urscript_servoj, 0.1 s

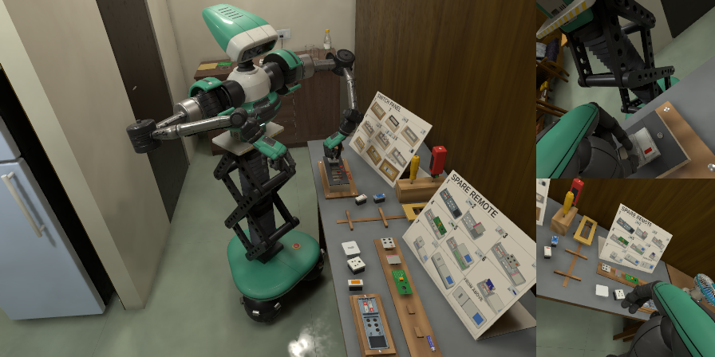R joints 120 87 -106 130 -94 63 -158, 412 -252 317, 1 0 -100, 91 41 1, 66, tips 16 6 125, 23 87 126, 6 87 126, -10 40 66, -21 39 60. L joints 85 72 -110 119 107 -68 -97, 280 227 83, 7 7 -100, 70 71 10, 1, tips 16 -32 124, 17 -54 122, 6 -43 74, -10 -40 66, -21 -39 59. Torso joints 325. Base. Camera 1169 -963 993, -62 55 -56, 71 70 -10
servoj([2.1022, 1.5190, -1.8449, 2.2735, -1.6482, 1.0999, -2.7657]) # right
rq_move(79) # right
set_thumb([0.016, 0.006, 0.125]) # right
set_index([0.023, 0.087, 0.126]) # right
set_middle([0.006, 0.087, 0.126]) # right
set_ring([-0.010, 0.040, 0.066]) # right
set_little([-0.021, 0.039, 0.060]) # right
servoj([1.4764, 1.2542, -1.9142, 2.0735, 1.8747, -1.1880, -1.6967]) # left
rq_move(252) # left
set_thumb([0.016, -0.032, 0.124]) # left
set_index([0.017, -0.054, 0.122]) # left
set_middle([0.006, -0.043, 0.074]) # left
set_ring([-0.010, -0.040, 0.066]) # left
set_little([-0.021, -0.039, 0.059]) # left
set_torso([0.325])
set_base([0.000, 0.000, 0.0000])

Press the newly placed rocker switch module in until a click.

servoj([2.1020, 1.5137, -1.8449, 2.2700, -1.6478, 1.1000, -2.7639]) # right
servoj([1.4490, 1.2376, -1.9248, 2.0446, 1.8661, -1.1633, -1.7179]) # left
rq_move(222) # left
set_thumb([0.015, -0.028, 0.125]) # left
set_index([0.015, -0.067, 0.126]) # left
set_little([-0.021, -0.039, 0.060]) # left
set_base([0.000, 0.000, -0.0007])
